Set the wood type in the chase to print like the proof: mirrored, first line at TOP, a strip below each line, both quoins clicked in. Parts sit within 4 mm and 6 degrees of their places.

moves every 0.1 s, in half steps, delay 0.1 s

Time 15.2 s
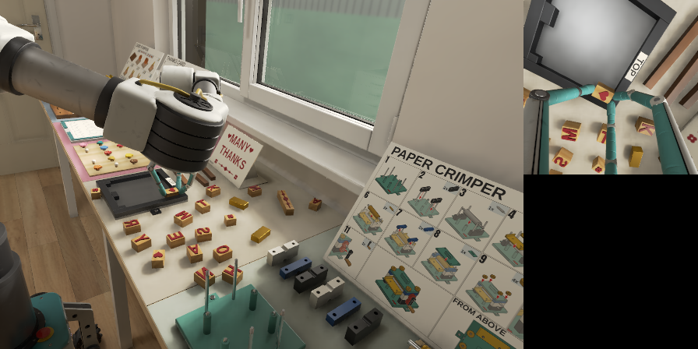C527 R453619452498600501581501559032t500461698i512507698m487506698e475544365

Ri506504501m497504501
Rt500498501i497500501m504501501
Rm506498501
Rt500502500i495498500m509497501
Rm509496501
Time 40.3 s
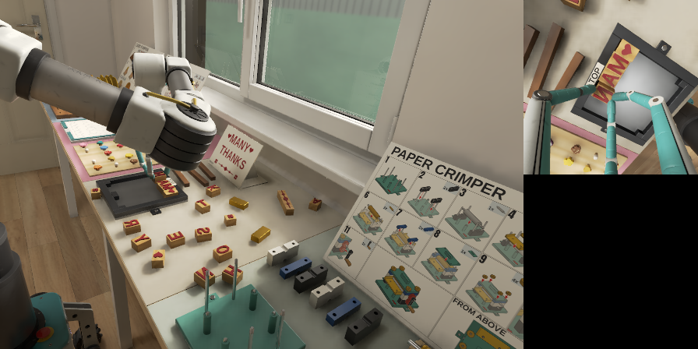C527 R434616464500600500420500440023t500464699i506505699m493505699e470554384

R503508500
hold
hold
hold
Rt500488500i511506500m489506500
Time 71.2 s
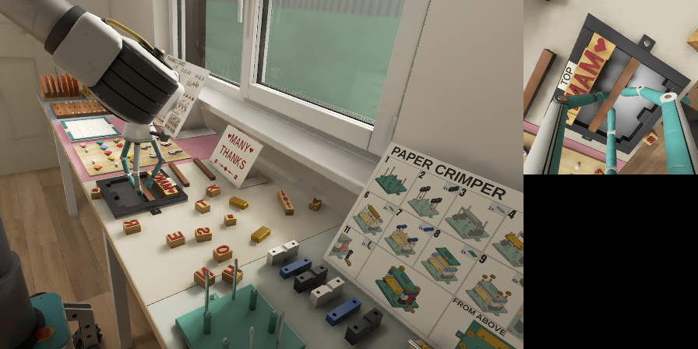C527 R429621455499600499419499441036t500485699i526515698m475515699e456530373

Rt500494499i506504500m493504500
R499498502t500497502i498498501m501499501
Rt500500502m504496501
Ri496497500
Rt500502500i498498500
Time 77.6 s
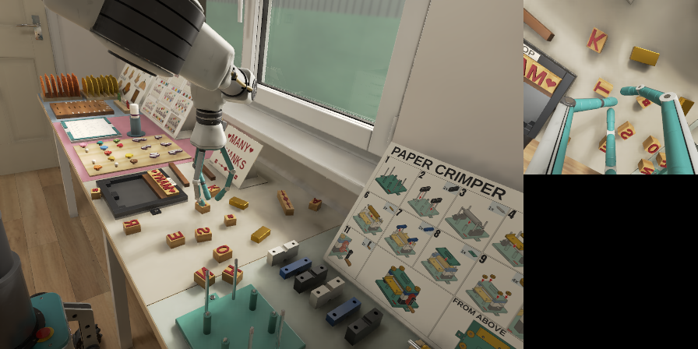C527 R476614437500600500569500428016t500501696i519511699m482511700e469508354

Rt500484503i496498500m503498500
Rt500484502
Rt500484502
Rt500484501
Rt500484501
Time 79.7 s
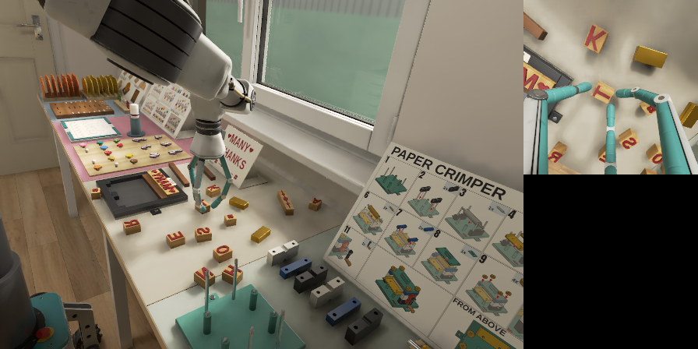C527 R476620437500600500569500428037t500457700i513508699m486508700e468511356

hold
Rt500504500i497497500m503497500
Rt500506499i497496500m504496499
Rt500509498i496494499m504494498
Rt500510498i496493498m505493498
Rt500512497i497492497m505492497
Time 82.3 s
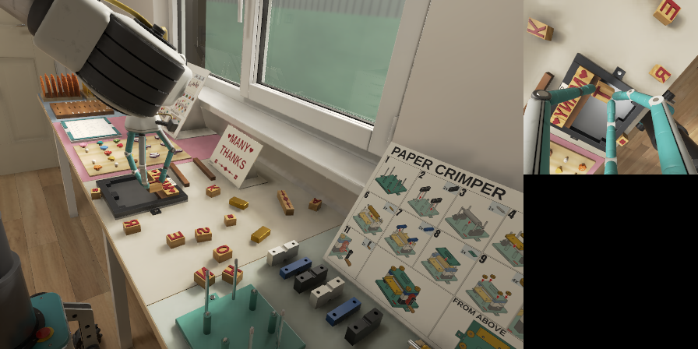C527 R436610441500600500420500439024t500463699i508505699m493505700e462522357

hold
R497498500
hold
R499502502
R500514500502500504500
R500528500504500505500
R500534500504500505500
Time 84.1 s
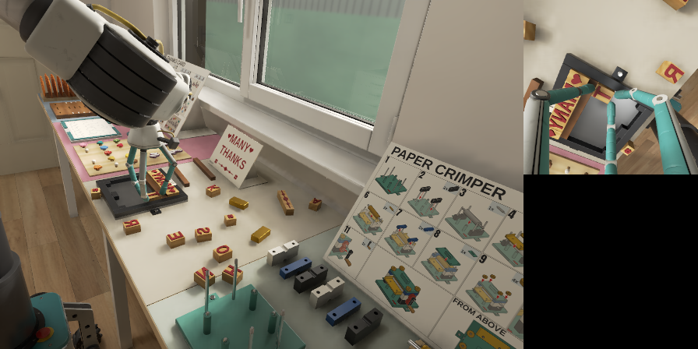C527 R437618441496600502419498441039t500459699i516510698m484510699e460525355

Rt500500501i498499501m502499501
Rt500502501i496497501m504497501
Rt500504501i495497501
Rt500504500
Rt500501500
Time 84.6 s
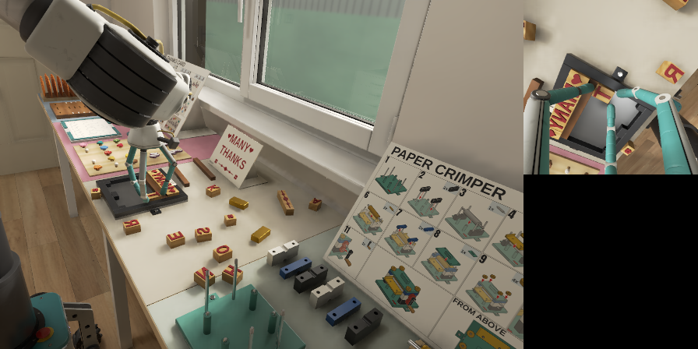C527 R437618441496600502419498441035t500462700i515509699m486509700e460525355

Rt500498500i501500500
Ri501500500
hold
Rm499500500
R497494500
R497478500
R504458495500502500500
R524452473498514499500
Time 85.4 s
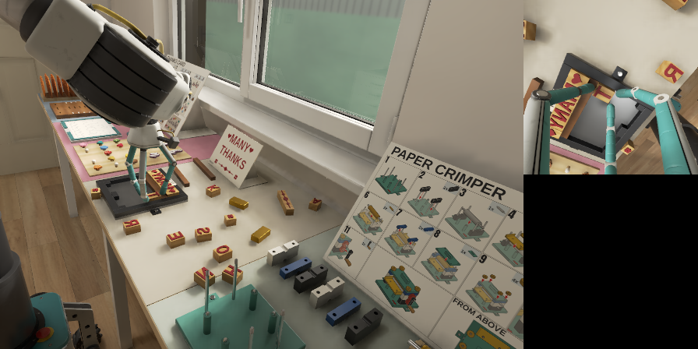C527 R437616441496600502419498441037t500461700i515509700m485509700e461524355

R549456446498530499500
R572472421498542499500t500499500
R584486408498550499500
R590496402498552499500
R591498401500554497500
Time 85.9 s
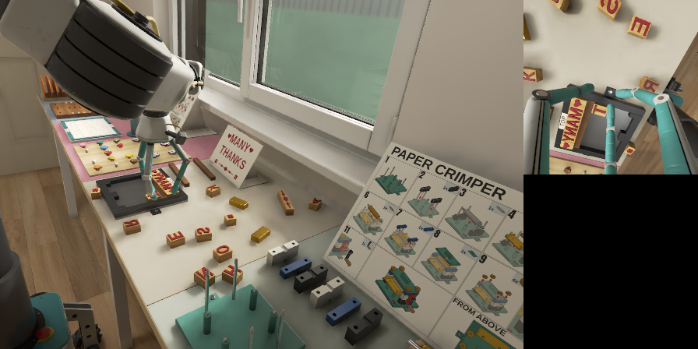C527 R450609427497600502407498464037t500460700i515509700m485509700e461516337

R591498401500554497500
R590496402497554498500
R590496402497554498500
R590496402497554498500e485454435
R591496401498554499500e484454439
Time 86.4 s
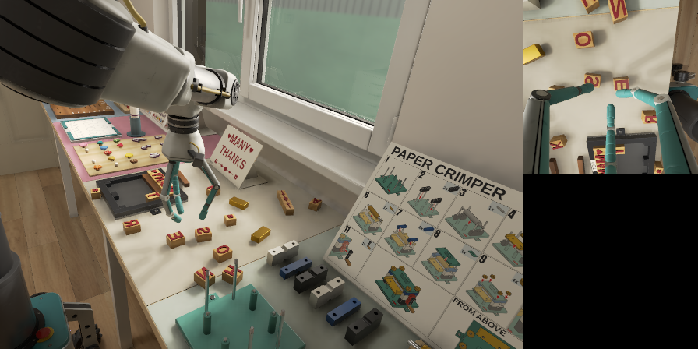C527 R471610405499600501400499505037t500460700i515509700m485509700e457507319

R590498402498554499500
R587500407498552499500
R578504416498546499500
R559514439498534499500
R535524461498522499500
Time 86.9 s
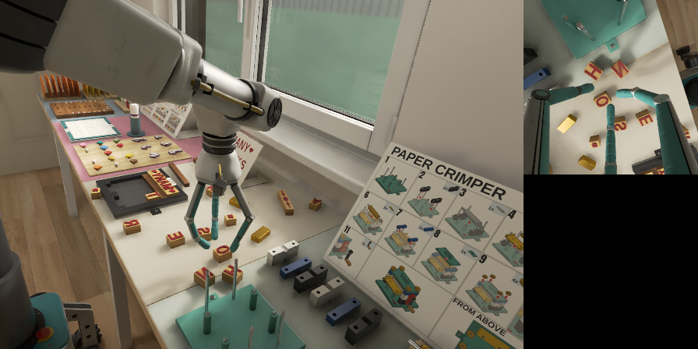C527 R491610384500600500410500543037t500460700i515509700m485509700e455500310

R513522485
hold
hold
hold
hold
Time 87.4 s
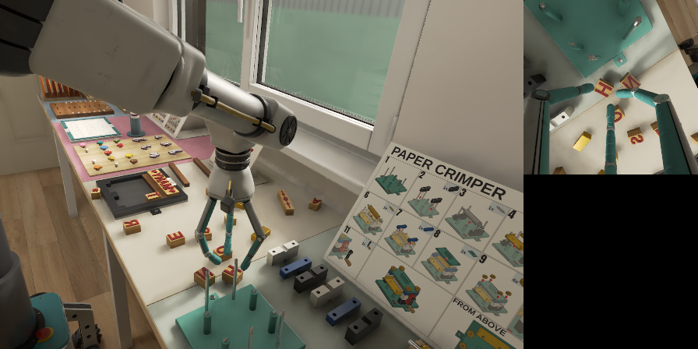C527 R494614380500600500413500549037t500460700i515509700m485509700e454501311

hold
Rt500496500
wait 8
R498510499
R497524498
R496532499
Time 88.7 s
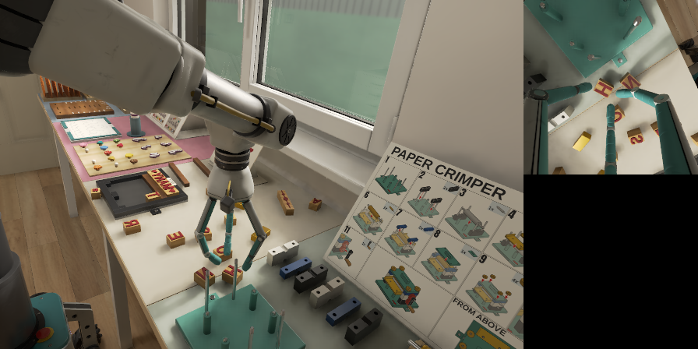C527 R494615380500600500413500549040t500456700i515509700m485509700e454502311

R496528499
R497516500
hold
hold
hold
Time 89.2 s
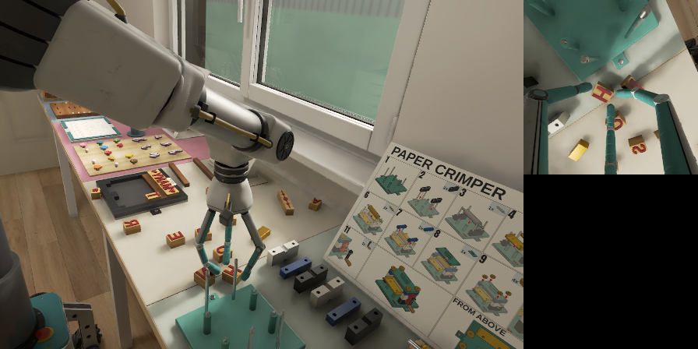C527 R494620380500600500413500549040t500456700i515509700m485509700e454504312

Rt500508500i492496500m508496500
hold
R497498500
Rt500504499i497497499m503497499
Rt500507499i497496499m503496499
Rt500509498i497495498m503494498
Rt500510498i496493498m504493498
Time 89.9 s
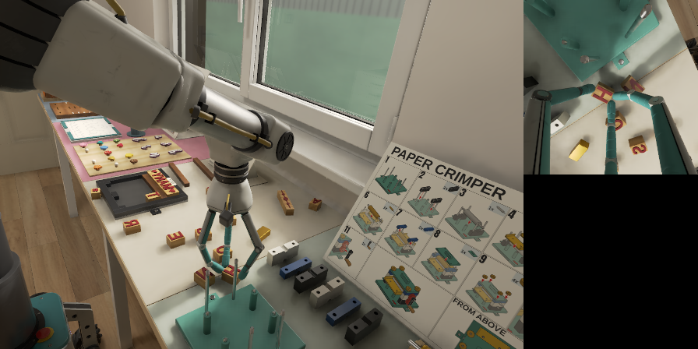C527 R494620380500600500413500549025t500463700i508506700m492506700e454504312

Rt500512498i496492498m504492497
Rt500513499i496491498m504491497
hold
hold
hold
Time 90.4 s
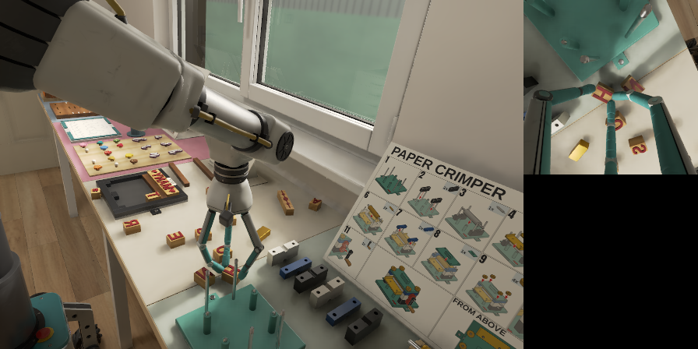C527 R494620380500600500413500549024t500463700i507505700m493505700e454504312

R497476500
R496454502500498500500
R491434513500484500500
R480432525500462500500
R464450543500426500500
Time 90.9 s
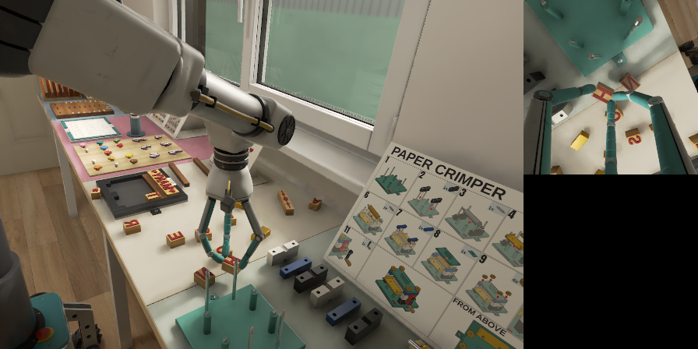C527 R493611382500600500409500540024t500463700i507505700m493505700e454500310

R451474561499396502500
R440492573499376502500
R438496576499370502500e519516538
R438496576500370500500
R439498574500370500500
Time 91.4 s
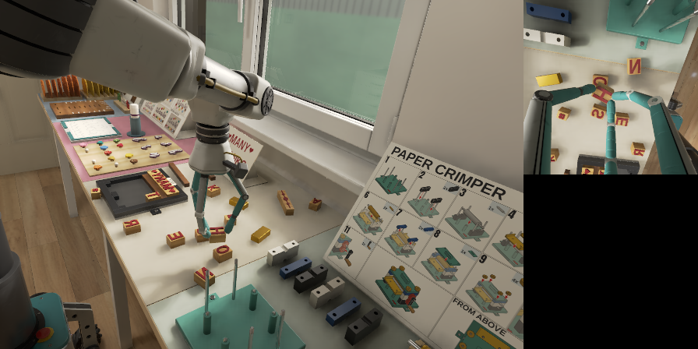C527 R481608397500600500411500454024t500463700i507505700m493505700e458503317

R438498576502370501500
R439498574502370501500
R438498576502370501500
R439498574500368500500
R439498574500368500500e522512565
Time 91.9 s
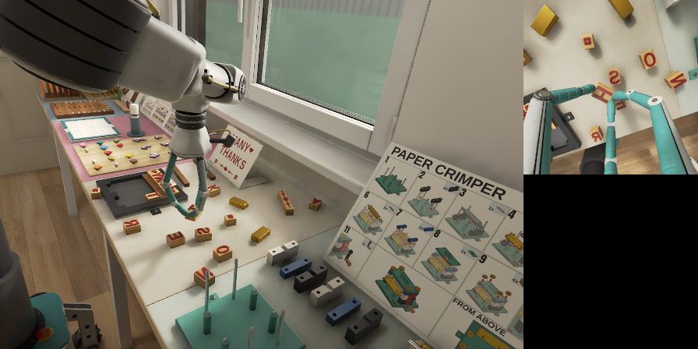C527 R468608413500600500491500400024t500463700i507505700m493505700e462508329

R441496576500368500500
R439496574500370500500
R439498574500370500500
R438498576502370501500
R439498577502370501500
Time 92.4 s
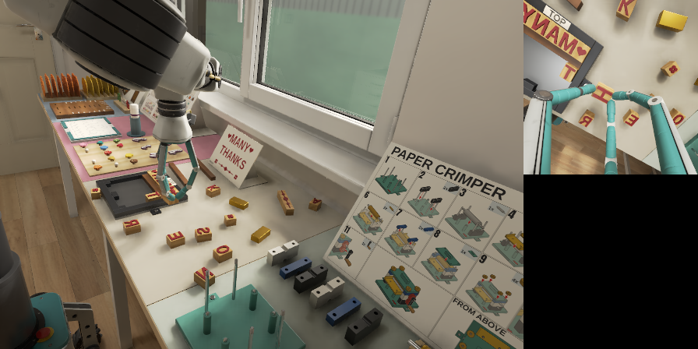C527 R455608430500600500580500440024t500463700i507505700m493505700e466510346

R439498574500370500500
R440498573500370500500
R441498571500374500500
R445498566500382500500
R457504553500408500500
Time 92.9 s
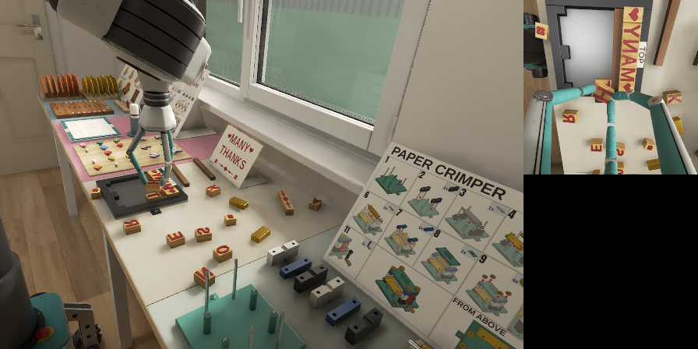C527 R442608446500600500595500532024t500463700i507505700m493505700e468511365

R469510537500434500500
R482510519502464501500
hold
R496500502
R497498500500500500500
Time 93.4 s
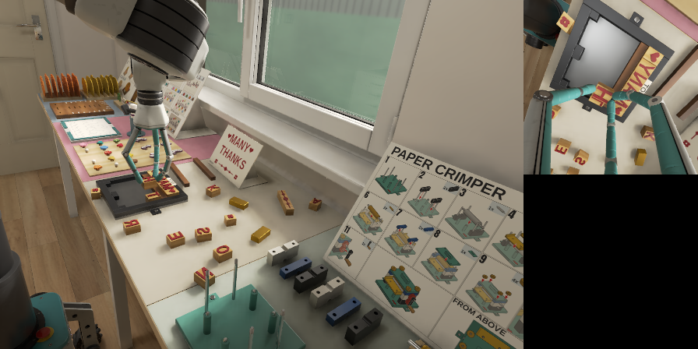C527 R438610451500600500581500559024t500463700i507505700m493505700e468511371

hold
R497500500
R498514499502500501500
R498528496502500504500
R498536496504500505500
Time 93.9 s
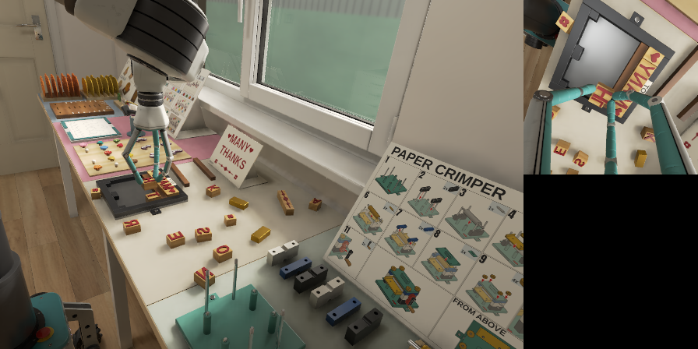C527 R438612451499600501581501559024t500463700i507505700m493505700e467512371

R498534499
R500526500
R502518501
R503508500
hold
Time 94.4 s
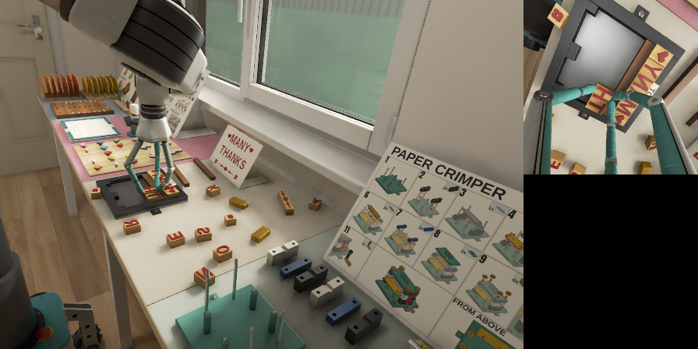C527 R439618451497600502581501559024t500463700i507505700m493505700e466515370

hold
hold
Rt500491500i507504500m493504500
Rt500485500i511507500m489507500
Rt500482499i511506499m489506499
Rt500494499i506503500m494503500
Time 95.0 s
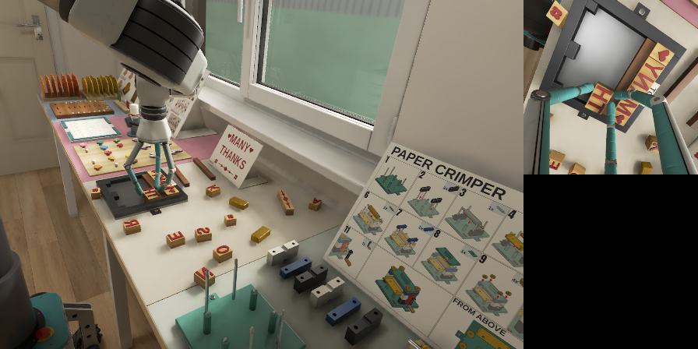C527 R439618451497600502581501559043t500451700i515509700m485509699e466515370

R499498502t500505500i501500501m500500501
Rt500509500i496499501m504499502
Ri492498501m507498502
Rt500503500i490497500m509497501
Ri497499500m504499500
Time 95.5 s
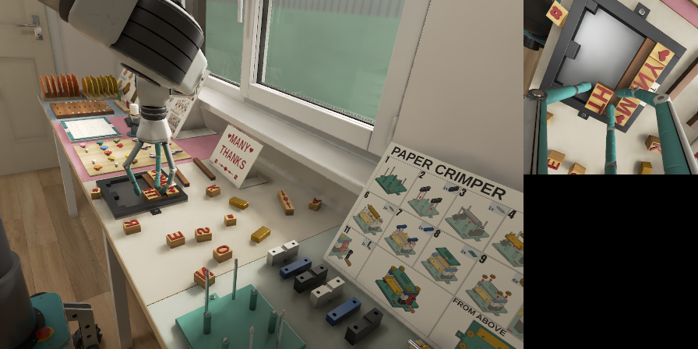C527 R439618451497600502581501559037t500455700i512508701m487508701e466515370

Ri503500499m498500499
Ri505502499m495502499
Ri504501500m495501499
hold
R497494500
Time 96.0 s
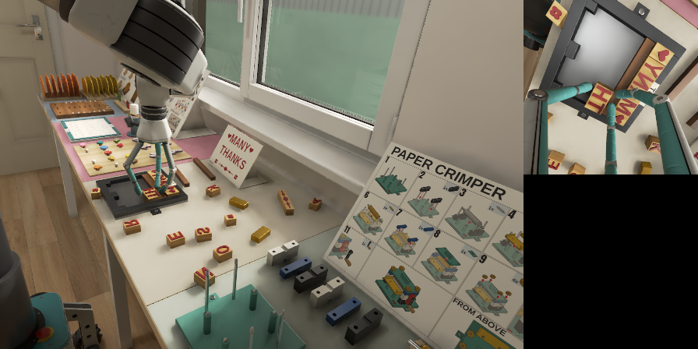C527 R439618451497600502581501559038t500456700i514508700m486508700e466515370

R497478500
R500456500
R516440499504498495500
R538436498506496492500
R575456495512492484500
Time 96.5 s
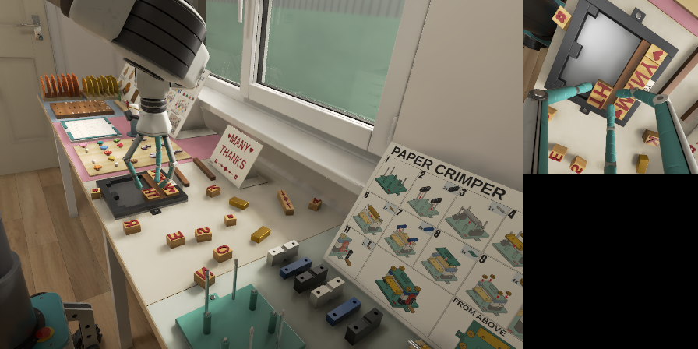C527 R441611451499600503580499560039t500456700i515508700m485508700e468510367

R605476492516490477500
R624494488520488472500
R630498488520486472500
R631500489523486472500
R631500489523486472500
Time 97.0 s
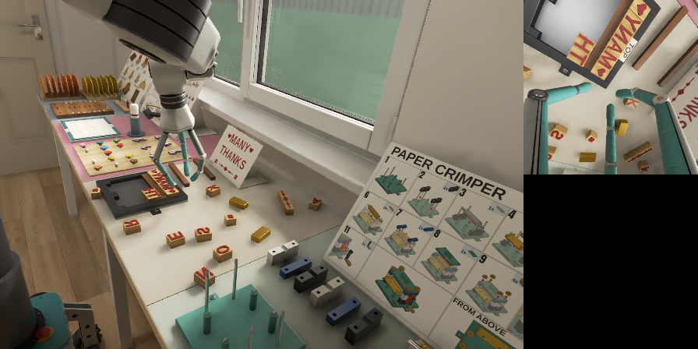C527 R467607450515597517573478565039t500456700i515508700m485508700e470504354

R633500487524486473500
R633500487524486473500
R634500488526486474500
R634500488526486474500e493490458
R633500487528486475500
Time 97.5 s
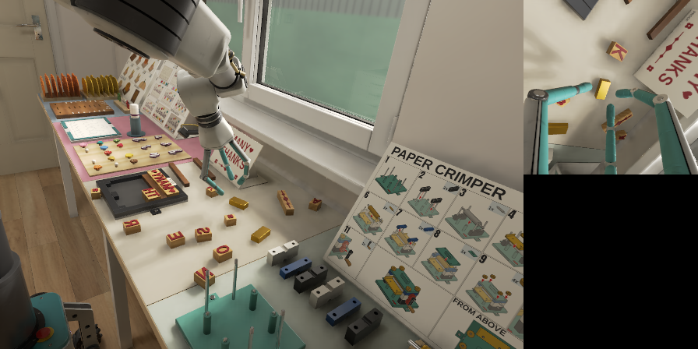C527 R498607449530588536559453566039t500456700i515508700m485508700e469502342

R627500488526488477500
R599500490521490481500
R566498494515494486500
R544498497510496490500
R534498500509496494500
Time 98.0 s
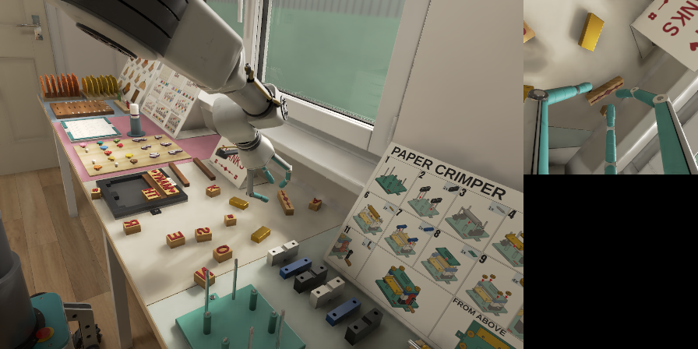C527 R522607447538576552546435561039t500456700i515508700m485508700e468501340

R533500499509496494500e505492511
R525502503508494496500e515476528
R529500501507496493500e523452544
R533498499507500490500e533432571
R536494494507500490500e531422587
